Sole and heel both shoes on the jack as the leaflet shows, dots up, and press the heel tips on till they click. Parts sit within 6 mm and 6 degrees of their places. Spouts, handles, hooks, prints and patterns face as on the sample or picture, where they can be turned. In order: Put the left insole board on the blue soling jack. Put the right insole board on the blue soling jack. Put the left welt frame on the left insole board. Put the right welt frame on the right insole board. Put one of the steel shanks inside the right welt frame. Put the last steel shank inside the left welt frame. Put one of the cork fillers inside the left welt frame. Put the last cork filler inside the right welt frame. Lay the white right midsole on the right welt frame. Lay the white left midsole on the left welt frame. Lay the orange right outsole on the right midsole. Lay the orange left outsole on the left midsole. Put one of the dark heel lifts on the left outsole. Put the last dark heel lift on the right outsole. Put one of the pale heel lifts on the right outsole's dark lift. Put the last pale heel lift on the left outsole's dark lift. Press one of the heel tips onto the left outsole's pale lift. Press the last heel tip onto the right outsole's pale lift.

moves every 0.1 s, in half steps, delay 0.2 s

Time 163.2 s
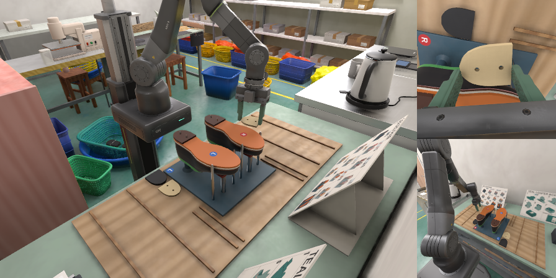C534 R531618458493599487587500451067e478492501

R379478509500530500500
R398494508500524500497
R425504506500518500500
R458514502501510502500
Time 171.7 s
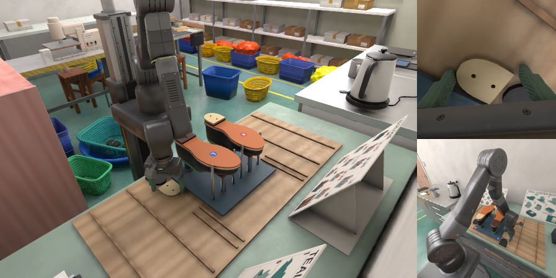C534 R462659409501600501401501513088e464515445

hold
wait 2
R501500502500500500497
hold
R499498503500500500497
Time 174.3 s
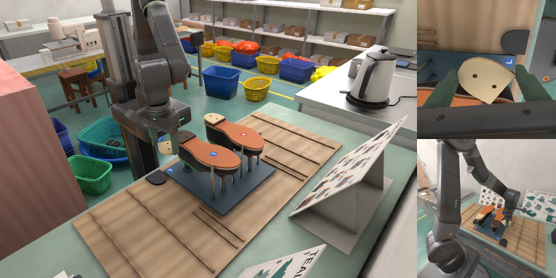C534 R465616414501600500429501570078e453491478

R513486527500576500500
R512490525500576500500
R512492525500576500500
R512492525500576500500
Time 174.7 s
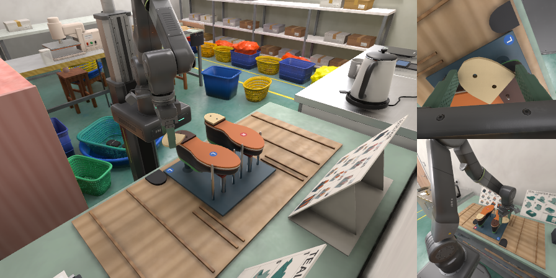C534 R467613420500600499477501597078e452489484

R512494525502578499500
R512496525502578499500
R512498525500576500500
R512498525500576500500
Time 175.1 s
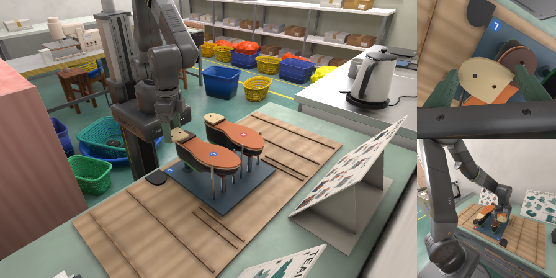C534 R470612425500600500533500594078e452487487

R514500525500576500500
R512500525500576500500
R512502525500576500500
R512502525500578500500
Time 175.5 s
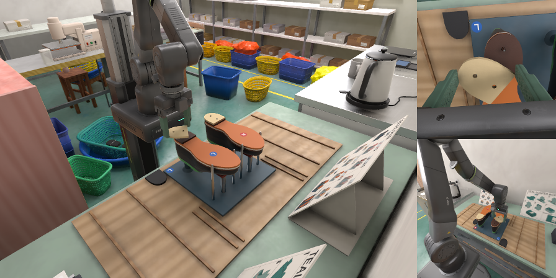C534 R473612430499600500578501562078e452487491

R512502525502576499500
R511504523501572497500
R510506520499564498500
R508508516500546500500
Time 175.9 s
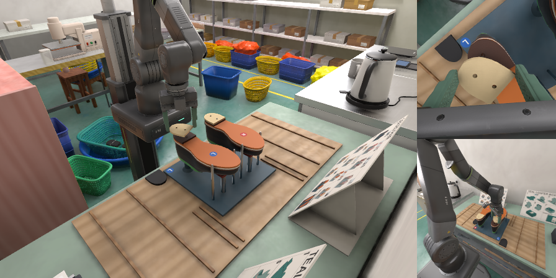C534 R475613435500600500599500511078e452486493

R504508511500528500500
R502504506500514500500
hold
hold
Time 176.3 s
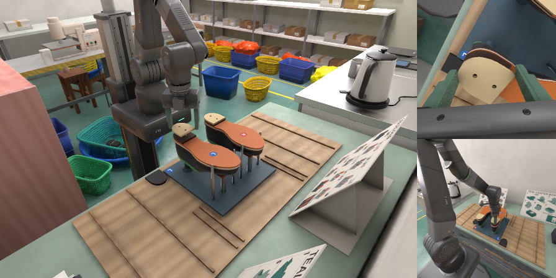C534 R477614437500600500599500487078e453486493

hold
hold
R498500501
hold
hold
R500500500
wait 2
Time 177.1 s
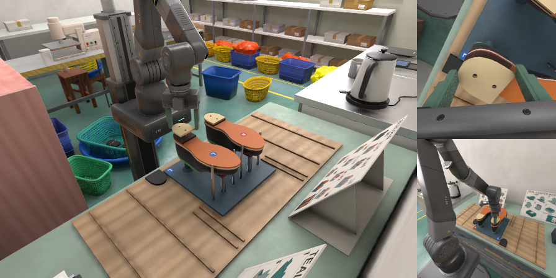C534 R476614437500600500599500487078e453486493

R499508503500498500500
R499518503500496500500
R501522502
R500520500
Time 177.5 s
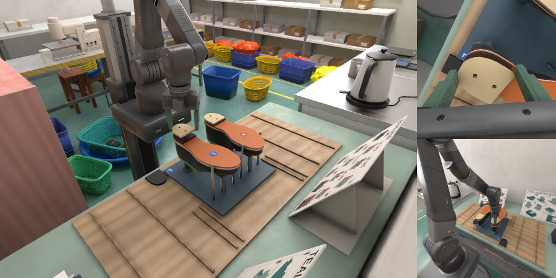C534 R476616437500600500599500488078e454487492

R498516501
R498510501
hold
hold
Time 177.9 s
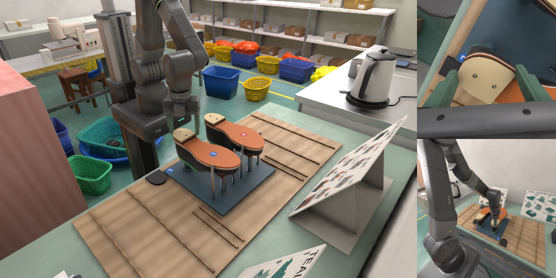C534 R477620437500600500599500488078e456488489

R498500501500500500509
hold
hold
hold
hold
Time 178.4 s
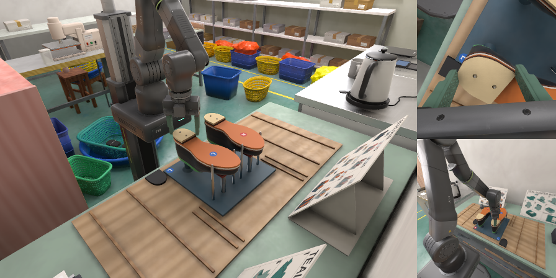C534 R476620437500600501599500488087e456488489

R501500502
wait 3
R498486501500496500500
R496472500500490500500
R490460495500474500500
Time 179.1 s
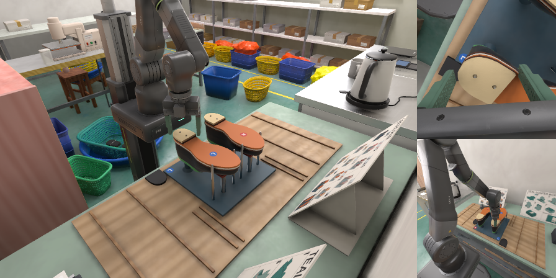C534 R476620437500600501599500489087e456487490

R482458492500456500500
R477462490500440500500
R474472489500430500500
R473482487500426500500
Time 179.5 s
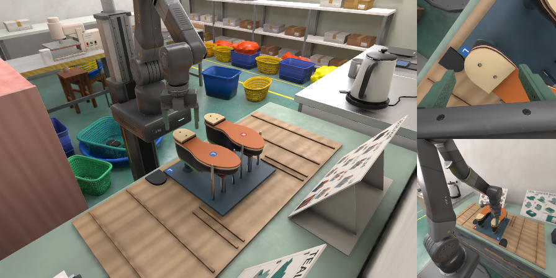C534 R474612436500600500599500513087e450485495

R472490488500426500500
R471496486498426501500
R473500485498426501500
R473506487500426500500
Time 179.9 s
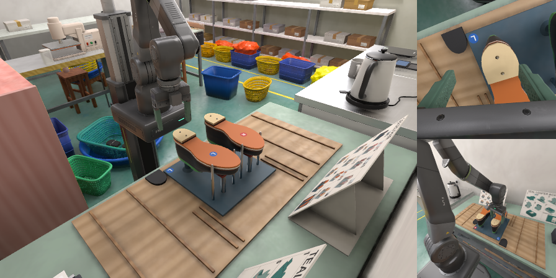C534 R468608433500600500578500562087e448485495

R473512487500426500500
R472518488500424500500
R472522488500424500500
R473528487498426501500
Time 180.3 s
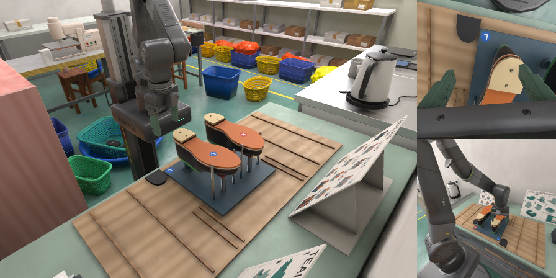C534 R462610430500600500534500594087e447486492

R472534488498426501500
R473546487500426500500
R474558489500426500500
R474576489500430500500
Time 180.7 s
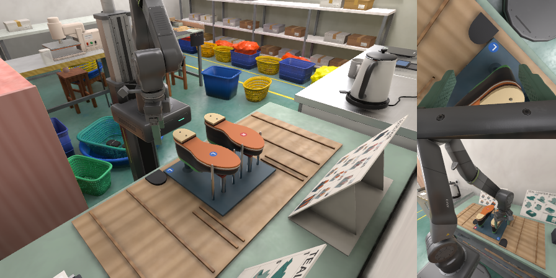C534 R456617426500600500479500598087e448488484

R477588490498438501500
R482594492498454501500
R490590497498470501500
R496568500500486500500
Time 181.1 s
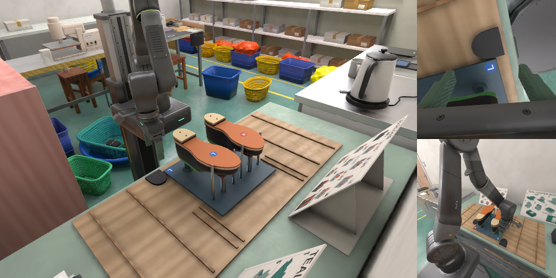C534 R451634424500600500436500577087e452496466

R498542501500494500500
R499518503
hold
hold
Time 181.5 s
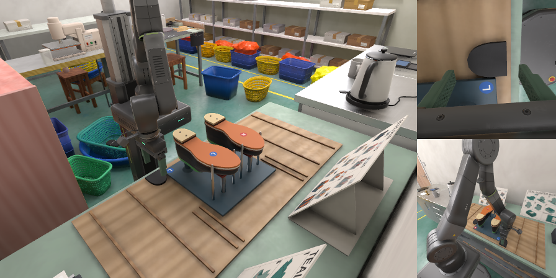C534 R450647423500600500428500570087e456503457

hold
hold
R501520502500500500491
R501540502501500497500
R501548502
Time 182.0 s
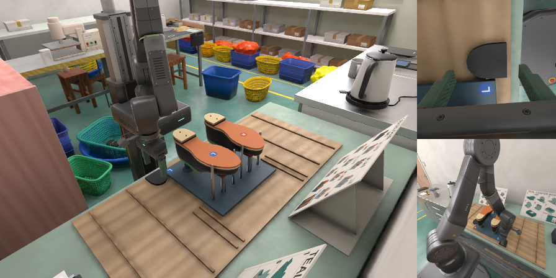C534 R450648423500600500429500570087e456504455

R501544502
R501530502
R501514502
hold
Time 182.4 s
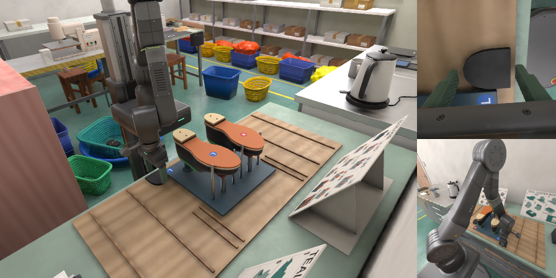C534 R450658424501600501429500570078e458510447

R499500503
hold
hold
R501498502500500500460
R501498502500500500460
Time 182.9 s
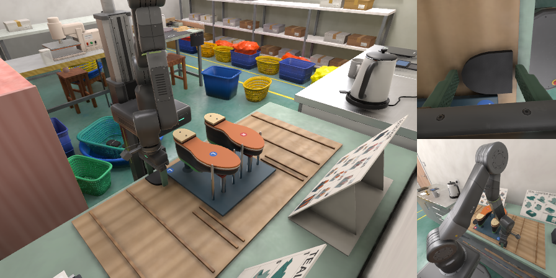C534 R450659423501600501429500570078e458511447

R501498502500500500460
hold
R499500503500500500490
R499500503500500500490
R499498503500500500490
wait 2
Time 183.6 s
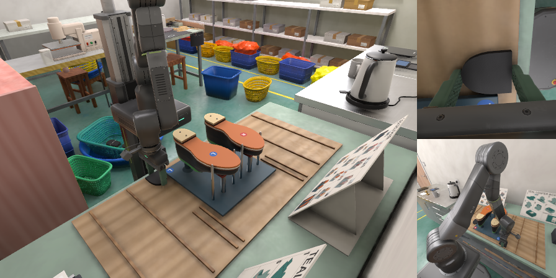C534 R450659424501600501429500570067e458511447

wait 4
R501498504
hold
hold
hold
R499484503
R499464503500502500500
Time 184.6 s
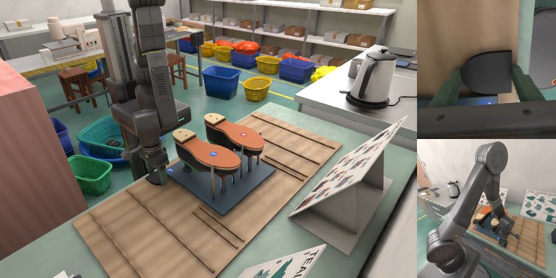C534 R450659424501600501429500570067e459511447

R501430504498508501500
R503402503498514501500
R507384506500528500500
R512380508502544499500
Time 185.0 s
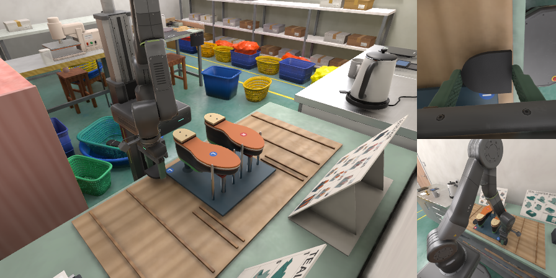C534 R451645424501600500432500574067e455501459

R517392511500558500500
R520408512500570500500
R521428511500576500500
R521446509500576500500
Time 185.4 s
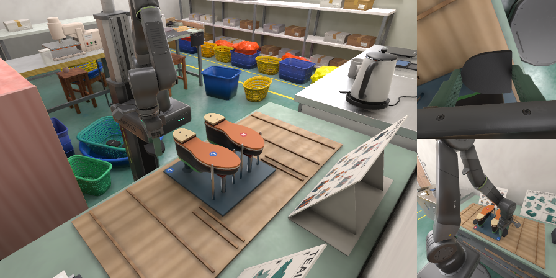C534 R454622426501600500468501595067e449489481

R521460511502576499500
R521468511502578499500
R521476511500578500500
R521482511500578500500
